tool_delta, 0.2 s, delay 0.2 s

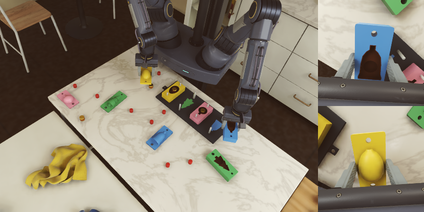R -13 1003 977, -1 100 0, -100 -1 0, 57. L 381 997 655, 0 100 0, -98 0 18, 58. Base. Camera 1956, 4 79 61, 100 -5 0

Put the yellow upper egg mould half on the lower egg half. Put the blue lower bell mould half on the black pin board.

R542392499501500564490 L455542499499500559490 B500500500
